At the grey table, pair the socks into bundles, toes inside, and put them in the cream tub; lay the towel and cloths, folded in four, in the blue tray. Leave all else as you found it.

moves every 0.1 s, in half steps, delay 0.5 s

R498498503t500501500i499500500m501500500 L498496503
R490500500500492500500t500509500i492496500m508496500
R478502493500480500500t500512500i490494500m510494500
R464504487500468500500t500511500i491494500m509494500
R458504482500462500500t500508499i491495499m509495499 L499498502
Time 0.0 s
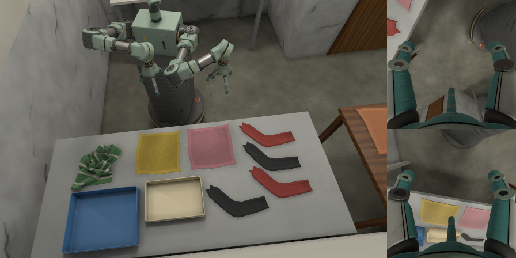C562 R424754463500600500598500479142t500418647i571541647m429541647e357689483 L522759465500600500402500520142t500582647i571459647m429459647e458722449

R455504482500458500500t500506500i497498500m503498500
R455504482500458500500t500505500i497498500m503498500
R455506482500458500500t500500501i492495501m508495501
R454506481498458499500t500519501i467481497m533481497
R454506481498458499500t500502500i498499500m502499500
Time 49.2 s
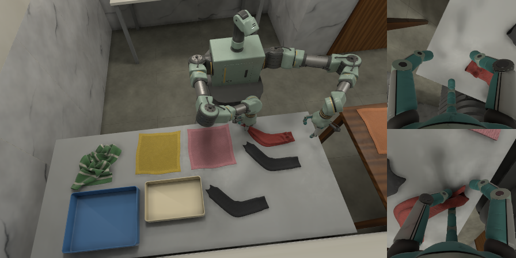C562 R559804413500600500520500598033t500493647i541523647m484511647e498721386 L646784397500600500465500406080t500548647i542476647m459476647e681726457

Rt500524485i475486491m528481480
Rt500524485i483490493m528479480
Ri491495497m528478480
Ri495498499m529477480
hold
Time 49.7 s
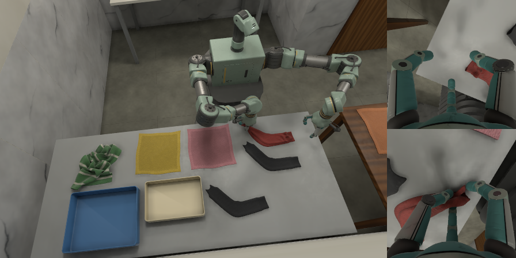C562 R559804412500600500520500598018t500497647i527515644m487512647e498722386 L646785397500600500465500406080t500548647i542476647m459476647e681726457

Ri496499498
Ri495499498m530476479
hold
hold
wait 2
R497492500
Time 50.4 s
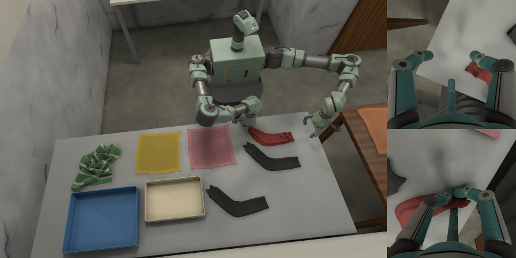C562 R559804413501600500520500598007t500499646i513506640m488514647e498722386 L646784397500600500465500406080t500548647i542476647m459476647e681726457

R500482500
R501474498m530475478
R505468497
R507468495
R509468492502500501500
R511470489503500505500
R513472487508500509500
R517476485510500513500
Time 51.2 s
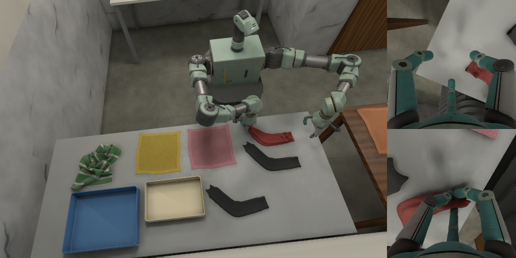C562 R559801412500600500520500598007t500499646i513506640m488515648e498720386 L646784397500600500465500406080t500548647i542476647m459476647e681726457

R521476483512500514500
R525476481513500513500
R526478477513500513500
R530480475513500513500
R528482474510500513500
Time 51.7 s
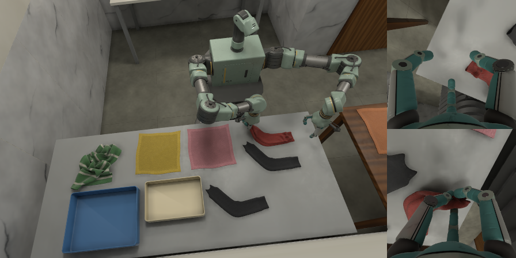C562 R562796410495600504521497598007t500499646i513506640m488515648e500716387 L646784397500600500465500406080t500548647i542476647m459476647e681726457

R522488482508500509500
hold
hold
hold
hold
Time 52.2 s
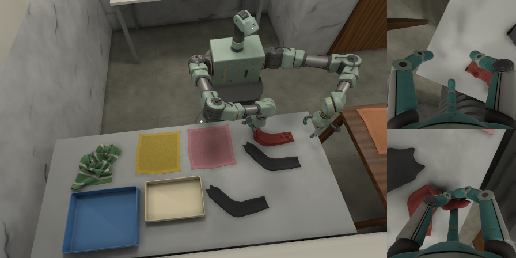C562 R567792405487598512521491597007t500499646i513506640m488515648e508714389 L646784397500600500465500406080t500548647i542476647m459476647e681726457

hold
hold
hold
hold
R497498500
hold
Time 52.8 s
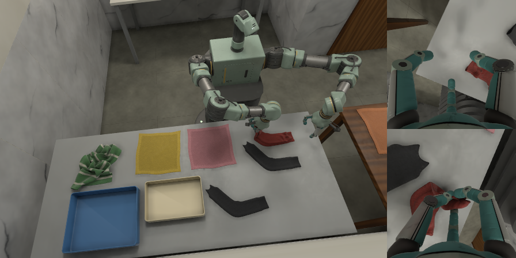C562 R569792404485598514521489597007t500499646i513506640m488515648e510714390 L646784397500600500465500406080t500548647i542476647m459476647e681726457

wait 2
R507500495503500505500
R516504487508500512500
R521510483512500514500
R522512482513498516500
R519514482513498516500
R518516484513500516500i496499498
R517518485511500511500
R514522488508500509500
R513522490507500508500
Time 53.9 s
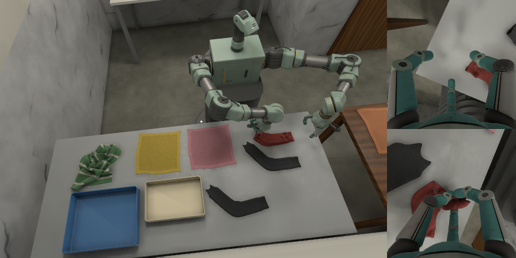C562 R571793402480596518522486597007t500499646i513506640m488515648e516716391 L646784397500600500465500406080t500548647i542476647m459476647e681726457

R511520493507500508500
R507514495t500511491i499501501m521480485
R502506497t500491498i505504505m503490495
R501502498t500477500i509507507m491497499
Rt500476500i509507506m489500499
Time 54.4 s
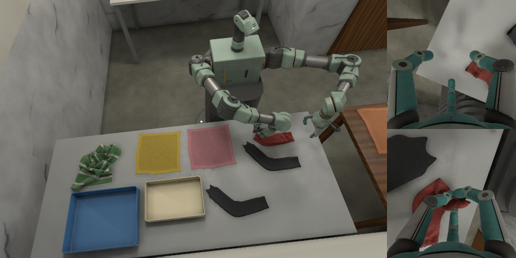C562 R574797398471592526523481595007t500499647i513506639m489515648e526721394 L646784397500600500465500406080t500548647i542476647m459476647e681726457

Rt500480500i506505503m488504500
R499498502t500492500i502502501m493503500
R499498502t500499500m498501500
Ri496498499m503499500
R500498500t500510497i486492494m514492495
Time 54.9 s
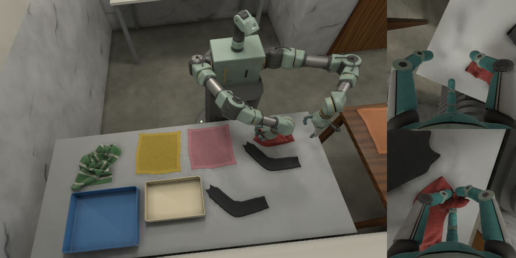C562 R576799397468591528524479595021t500484646i519510645m485510646e529723395 L646784397500600500465500406080t500548647i542476647m459476647e681726457

Rt500513495i482489491m518490492
R502496497497500498500t500507497i490494495m509495495
R507496495495500493500t500493502i508504502m493504502
R510496490492500491500t500486504i517510505m484510505
R516496487490500490500t500487504i518511505m483510505
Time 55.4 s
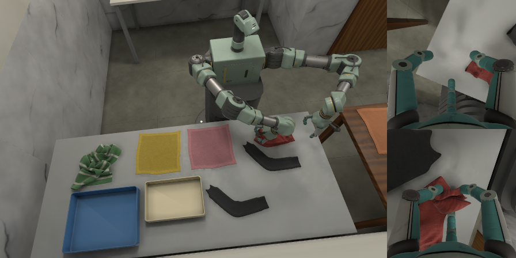C562 R576799397468591528524479595036t500473646i521513647m478513646e529723395 L646784397500600500465500406080t500548647i542476647m459476647e681726457

R519496482490500490500t500492502i511507503m489507503
R523494480490500490500t500497500m495503501
R525494479492500488500i501501500m499501500
R525494479490500487500
R521492481490500487500
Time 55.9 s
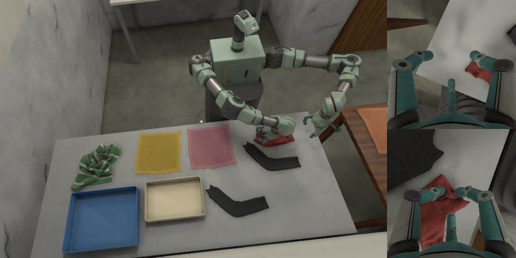C562 R578799396471592526523481595035t500472646i521512645m479512645e529723395 L646784397500600500465500406080t500548647i542476647m459476647e681726457

R517492485489500489500t500496500i503502500m497502500
R511486489489500489500t500488500i511506500m489506500
R509478492487500487500t500486500i512507500m487507500
R505466494487500484500i510506500
R504454495485500483500
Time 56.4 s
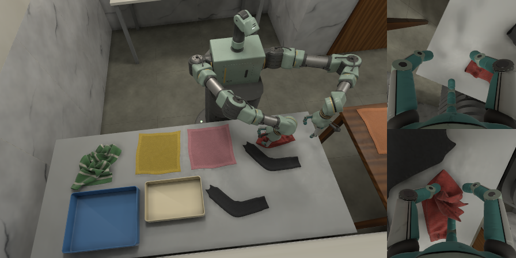C562 R583799391478596520522485596050t500467647i529516647m471517647e530723396 L646784397500600500465500406080t500548647i542476647m459476647e681726457

R501444498485500483500
R502442501487500484500
R499454502492500488500
R499472502495500493500
hold
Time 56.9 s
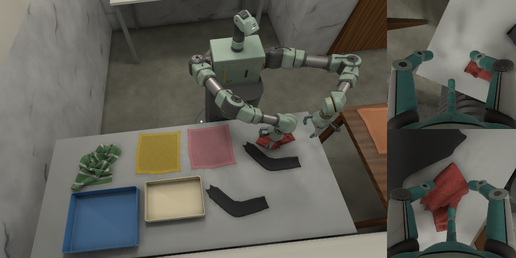C562 R586795388486598512521491597077t500453647i540523647m460523647e526719394 L646784397500600500465500406080t500548647i542476647m459476647e681726457

hold
hold
hold
R473492499498500499500t500491500i507504500m493504500 L484496495502504501500t500492500i493504500m507504500
R448486497497500498500t500485500i513508500m487508500 L472498488503506502500t500488500i490506500m510506500
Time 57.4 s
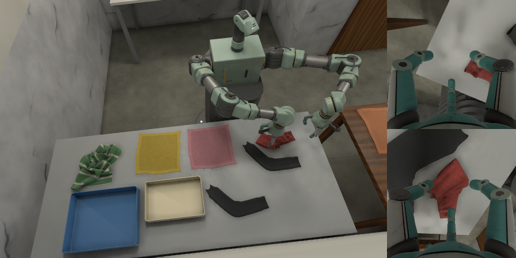C562 R587787388494600505520496598080t500452646i541524647m458524647e521713394 L646784397500600500465500406080t500548647i542476647m459476647e681726457

R428480494497500495500t500486500i512507500 L458498479505508504500t500488500i490506500m510506500
R423480495497500495500 L452500477506508502500t500488500i489506500m511506500
R424480493497500495500 L449500477506510502500t500498500i498501500m502501500
R428482494495500496500 L449502477505510504500t500493498i491505497m509505497
R431482497495500496500 L446502478505510504500t500496500i497502500m503502500
R434484496495500496500t500497500i503501500m497501500 L445504477505510504500i496502500m504502500
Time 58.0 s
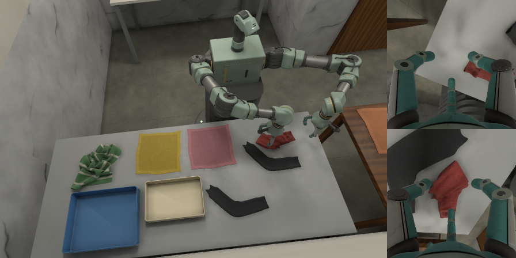C562 R581786387496600504520497598104t500440647i552530647m448530647e515711392 L643785395499600502462501407061t500538647i534481647m466481647e680725454

R437486496t500490500i509505500m491505500 L442504477505510504500t500499500
R440488496 L440506476505508504500t500490496i487507495m513507495
R441490497 L439508474505508504500t500499500i499501500m501501500
R446490498 L439510474505508504500t500494498i492505497m508505497
R447490499 L436512475506508505500t500505502i505497502m495497502
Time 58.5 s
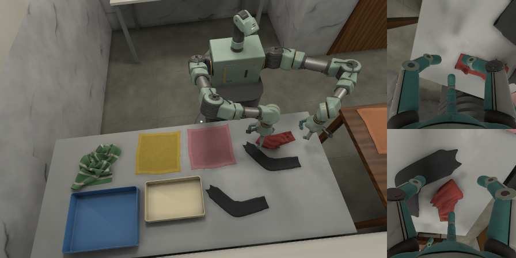C562 R569783386499600501520499598110t500437647i554531647m446532647e499707390 L635785391497600505457504410043t500529646i526485646m474485646e676724444

R448490497 L433514475506508505500i504498502
R451492497 L430518475506508505500t500504502e455502441
R451492497 L430520475505508504500e452504442
R456492498 L427522476505508504500e449508442
R457494499 L426524474505508504500m499500501e444520438
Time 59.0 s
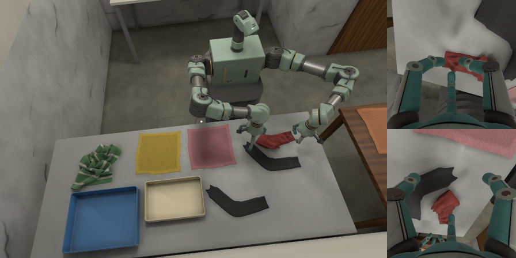C562 R558781385500600500520500598129t500427647i563536647m437536647e488706389 L623787386495599509451506413029t500524645i519489644m481489644e669725434

R460494499 L426526474506510505500
R464496500 L427524476506508505500
R474498500 L445518482
L466510491502504501500
hold
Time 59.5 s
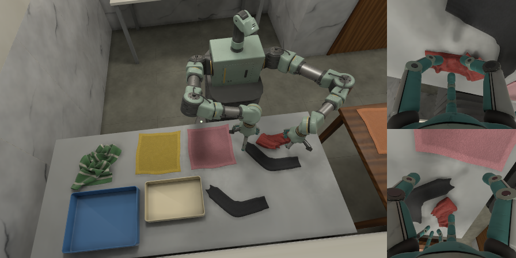C562 R549780384500600500520500598130t500427647i563536647m437536647e480705390 L610791381493599514447508416039t500528647i524486647m476486646e660726423

hold
hold
hold
hold
L498508503
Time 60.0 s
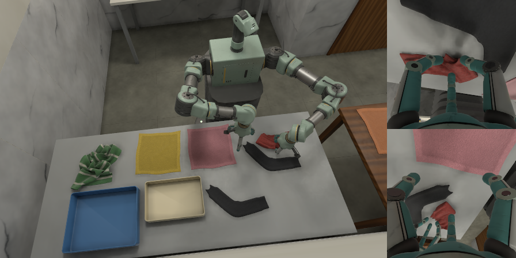C562 R543780383500600500520500598130t500427647i563536647m437536647e475704391 L599796377492598518443510419039t500528647i524486647m476486647e653729416

L497518508
L497528508
L497530508
L499530504
L498528503
L499520502
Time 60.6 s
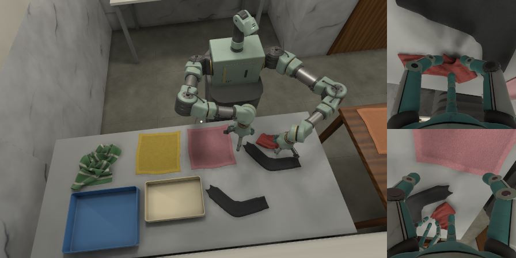C562 R543780383499600500520500598130t500427647i563536647m437536647e475704391 L599796377492598517442509419039t500528647i524486647m476486647e653730415

hold
L499502502
hold
Lt500501500
hold
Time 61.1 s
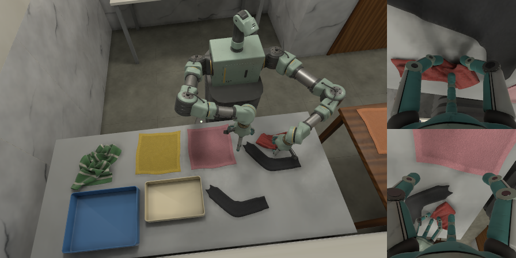C562 R543780383499600500520500598130t500427647i563536647m437536647e475704391 L598803377492598517442510419039t500528647i524486647m476486647e653734415

Lt500496500i497502500m504502500
Li496502500m505503500
hold
Lt500496500i496502500m505503499
Lt500496500i496502500m505503499
Lt500496500i496503500m505503500
Lt500496500i496503500m504502500
Lt500496500i496503500m504502500
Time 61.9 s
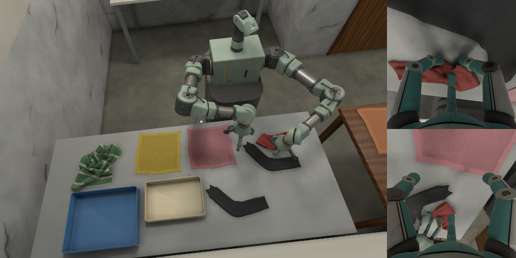C562 R543780383499600500520500598130t500427647i563536647m437536647e475704391 L598803377492598517442509419033t500524646i521488647m478488647e653734415

Lt500496500i496502500m505503500
Lt500496500i495502500
Lt500496501i495502500m505503500
Lt500496501i495503500m505503500
Lt500495500i495503499m506503499
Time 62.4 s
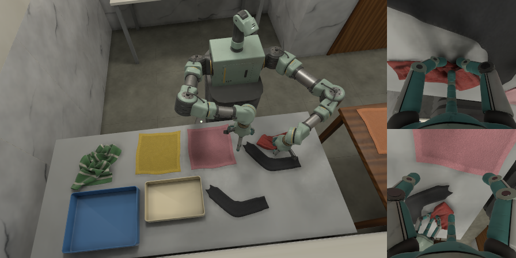C562 R543780384499600500520500598130t500427647i563536647m437536647e475704391 L598803377492598517442510419021t500518646i516491647m483490647e653734415

Lt500494499i495503499m501500499
Lt500494499i495503499m500500499
Lt500495500i495503500
Lt500495500i495503500
Lt500494499i494504499
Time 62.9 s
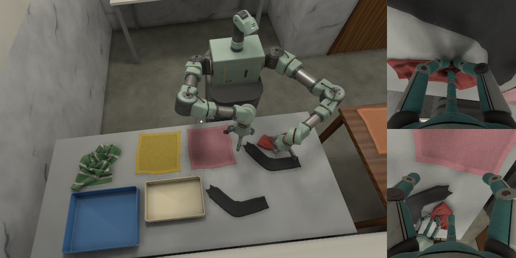C562 R543780384500600500520500598130t500427647i563536647m437536647e475704391 L598803377492598518442510419008t500512647i510495647m488493647e653734415

Lt500493499i498502498
Lt500488493i485510490m513507493
Lt500478486i473517479m525514484
Lt500473480i466521469m533519474
hold
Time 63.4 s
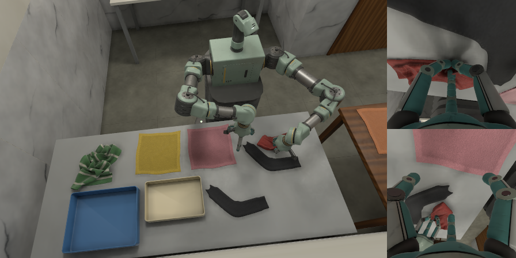C562 R543780383499600500520500598130t500427647i563536647m437536647e475704391 L598803377492598517442510419004t500507648i507495649m487492647e653734415

hold
hold
hold
hold
L499500504
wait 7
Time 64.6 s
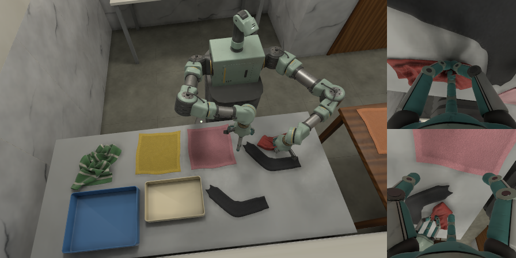C562 R543780383500600500520500598130t500427647i563536647m437536647e475704391 L598803377492598517442509419000t500504647i504495647m488493646e653734415

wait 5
L499494504
L498488503
L496482505
L496478505
L495476506
L492474507
L491476508497500498500
L490476510492500497500
L487476513491500495500
L485476516488500496500
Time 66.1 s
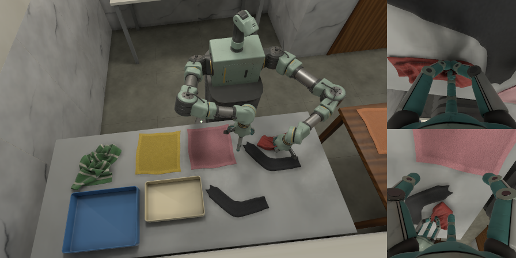C562 R543780383499600500520500598130t500427647i563536647m437536647e475704391 L598801378492598517442510419000t500504647i504495647m488493646e653732415

L481478521488500496500
L481480521489500494500
L485484516492500497500
hold
hold
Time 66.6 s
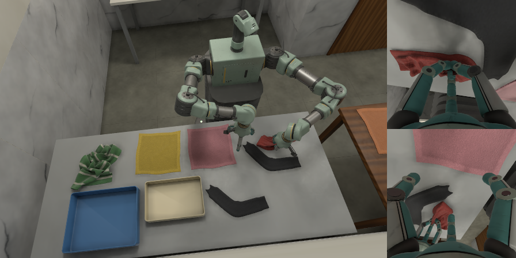C562 R543780383499600500520500598130t500427647i563536647m437536647e475704391 L597797379494599514443508419000t500504647i504495647m488493646e654729416

hold
hold
L493500512497500498500
L490502523495500496500
L488504528492500497500
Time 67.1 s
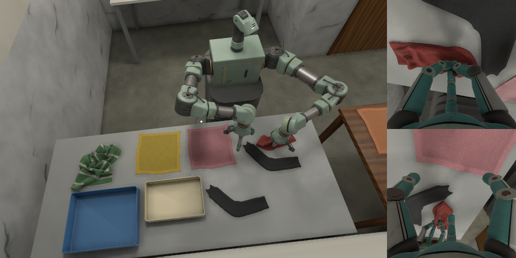C562 R543780383499600500520500598130t500427647i563536647m437536647e475704391 L594794382496600508443504418000t500504647i504495647m488493646e654728416

L489506530491500495500
L490510525
L491516524492500497500
L494520521494500498500
L495522519494500498500
L497516513
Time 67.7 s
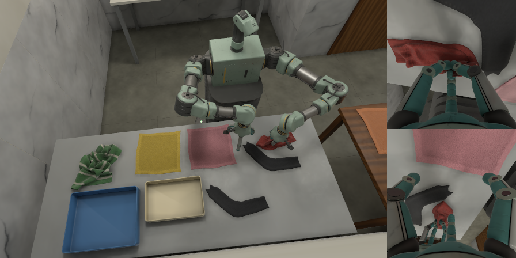C562 R543780383499600500520500598130t500427647i563536647m437536647e475704391 L593795384497600506443503418000t500504647i504495647m488493646e655728417

hold
L498502503
hold
hold
hold
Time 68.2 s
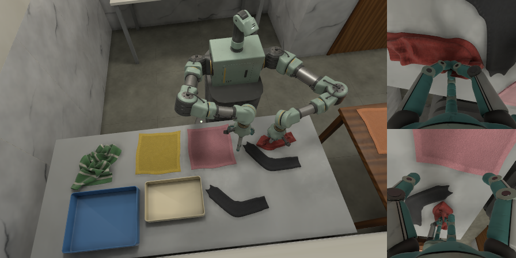C562 R543780383499600500520500598130t500427647i563536647m437536647e475704391 L592799388499600501443500418000t500504647i504495647m488493646e655730417

hold
hold
L500500503
L502500501
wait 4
Lt500475482i469520471m530518476
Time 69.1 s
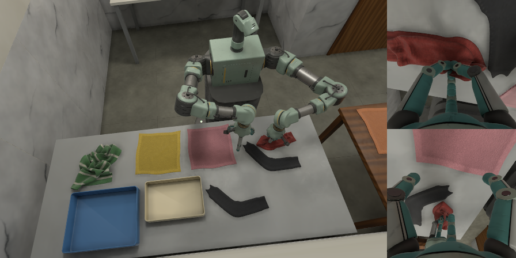C562 R543780383499600500520500598130t500427647i563536647m437536647e475704391 L592800389499600500443500418000t500504647i504495647m488493646e655731417

Lt500487489i481513482m520512485
Lt500510498i505500496m500500497
Lt500524500i520490500m487492501
Lt500525501i523487501m485489502
Lt500520501i520488502m483489503
Lt500507500i509495500m492495501
Lt500501500i502499500m498499500
Lt500498500
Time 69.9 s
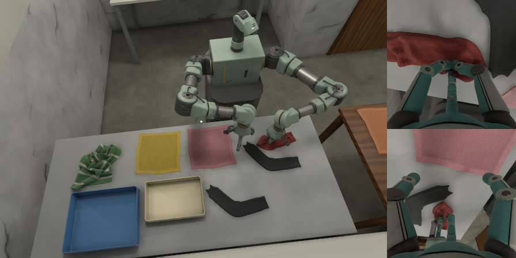C562 R543780383499600500520500598130t500427647i563536647m437536647e475704391 L592800389499600500443500418009t500513645i509495644m487493644e655731417

hold
Lm501501500
hold
hold
hold
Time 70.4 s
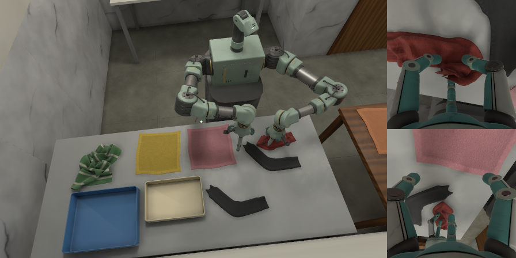C562 R543780383499600500520500598130t500427647i563536647m437536647e475704391 L592800389500600500443500418046t500531647i527485646m473484647e655731417

L499496502
hold
hold
L499496502
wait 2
L498494503t500505500i504497500m496497500
L498488503t500508500i507496500m493496500
L498480503
L498468503
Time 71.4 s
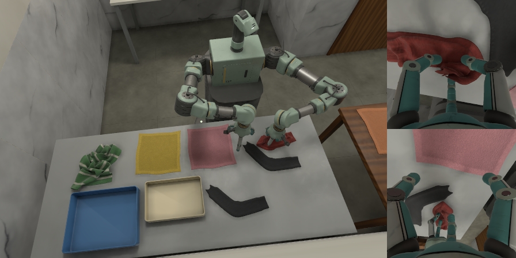C562 R543780383499600500520500598130t500427647i563536647m437536647e475704391 L592800389500600500443500418044t500530647i526485646m474485647e655731417

L498460503
L498458503
L498458506498498499500
L495462506498492499500
L491466505500486500500
L486470504500482500500
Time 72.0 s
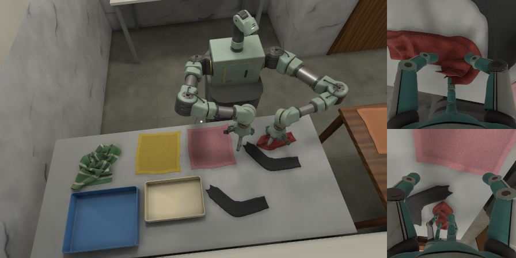C562 R543780383499600500520500598130t500427647i563536647m437536647e475704391 L592796389499600500443500418060t500538647i533481647m467481647e655729418

L481474505501480498500
L474478507501480498500
L472480506500480500500
L478486505
hold
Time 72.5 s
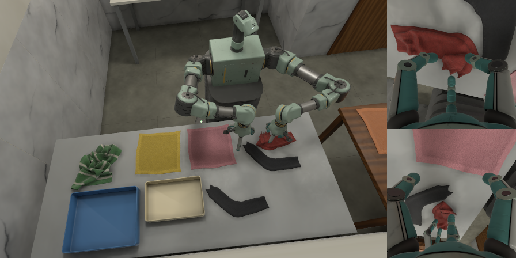C562 R543780383499600500520500598130t500427647i563536647m437536647e475704391 L591789389500600500448500415060t500538647i533481647m467481647e655725418

hold
hold
hold
R509498507498498499500t500507500i497498500m504498500 L515496504500498500500t500505500i504498500m496497500
R520500513496496499500t500514500i491495500m510495500 L532494505t500509500i508496500m492495500
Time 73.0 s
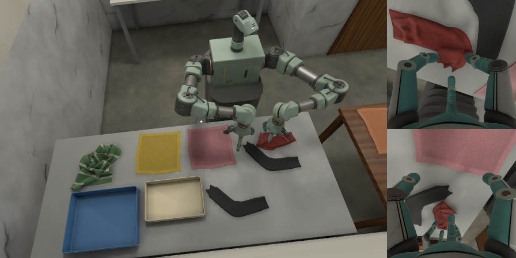C562 R543780383500600500520500598130t500427647i563536647m437536647e475704391 L587786390500600500457500409060t500538647i533481647m467481647e652724416

R530502516496494499500i491495500m510495500 L548494507i507496500m493496500
R535504520496492499500i491495500m509495500 L554494509500498500500
R538506520496492499500t500503500i491495500m509494500 L555494508
R535506520493492499500t500503500i491495500m509494500 L555494508
R535506520493492499500t500505500i491495500m510494500 L552494508
R535506520493492499500t500507500i490494500m510494500 L552494508500498500500
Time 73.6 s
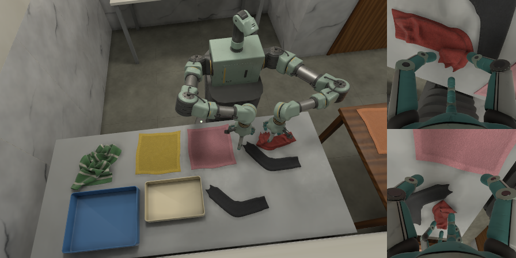C562 R546780385500600499519501598111t500439647i556532647m445532647e478704390 L591786391500600500459500409074t500545647i539478647m461477647e655723418

R535506520496492499500t500508500i490494500m510494500 L552494508
R535508520496492499500t500508500i490494500m510494500 L552494508
R535508520496492499500t500507500i491495500m505497500 L552496508500498497500
R535508520494492501500t500511500i495497500m505497500 L551496507
R535508520493490499500t500508500i499499499m501499499 L551496507
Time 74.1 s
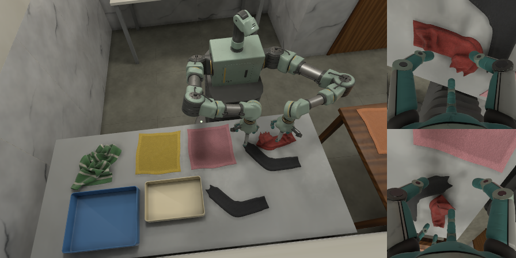C562 R553781388500600495513505599086t500445647i543525647m458524647e485704390 L602785392499600500459500409077t500547647i540477646m460477647e663723426

R536510519493490499500t500506499i491495498m510495498 L549496508500498500500
R535510520493492499500t500503500i499499500m502499500e545500505 L551496510500496500500
R535510520493492499500t500505499i494497499m506497499 L549498508500494500500
R535510520493494499500t500514497i486492495m514492495 L549498508
R535512520493492499500t500502500i502501500m497501500 L548498507500494500500
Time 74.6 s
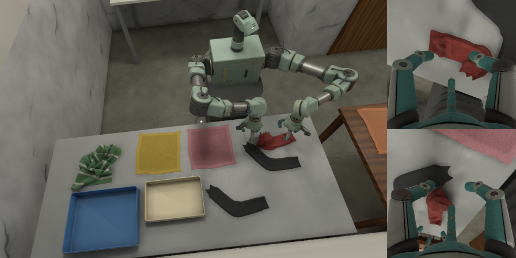C562 R560783391500600491508509599061t500459647i533519647m467519647e493705390 L612785393500600500460500408077t500547647i540477646m460477647e669723433

R535512520493492499500t500498501 L548498507
R535514520493492499500 L549498506500494500500
R536514519493494499500 L549498508500494500500
R536514519492494501500 L549498508500494500500
R535514520492494501500 L548500507501494498500
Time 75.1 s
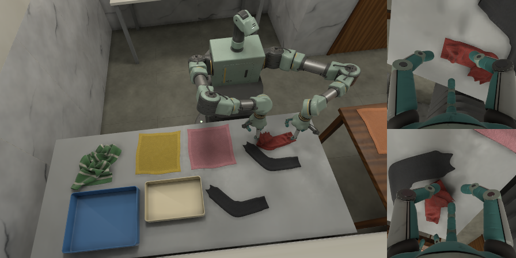C562 R568786395501599487502513599037t500470645i522512644m479512644e502705391 L622785394500600500463500407077t500547647i540477646m460477647e674724441

R537514521492492501500 L548500507500494497500
R535516520493492499500 L547500509
R535516520493492499500 L545500508498494499500
R535518520493492499500 L545500508500494500500
R535516520493494499500 L543500506
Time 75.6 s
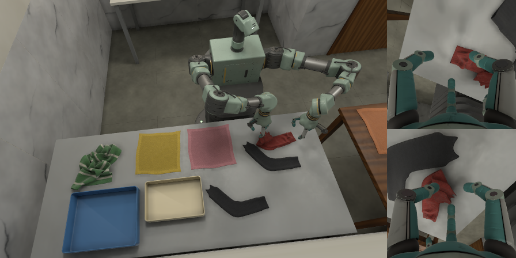C562 R575789398501598482497518598055t500465646i531517646m469517646e511706392 L632785395499600500467500406077t500547647i540477646m460477647e678725448

R524512514 L532500505500496500500
R514506508497498500500
hold
hold
R498498503
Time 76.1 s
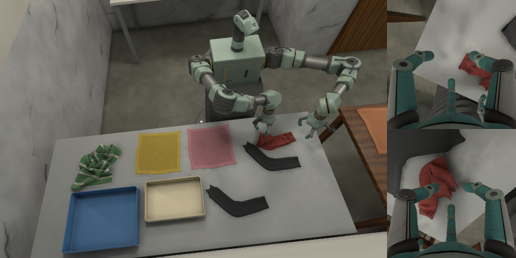C562 R583793401502597477492523597055t500465646i531517646m469517646e520708395 L642786396500600500470500405077t500547647i540477646m460477647e680726454

hold
hold
hold
R499508502 L498496503
R497520500
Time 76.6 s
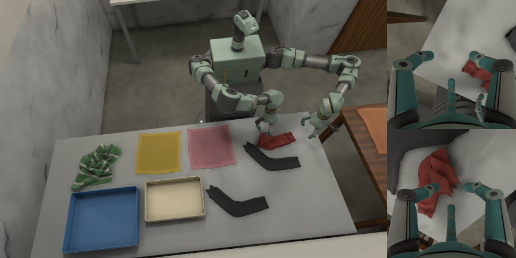C562 R585794402502597476492524597055t500465646i531517646m469517646e522708396 L644786396500600500471500404077t500547647i540477646m460477647e681727456

R497530500
R497532500
R499534502
R499532502
R499524502
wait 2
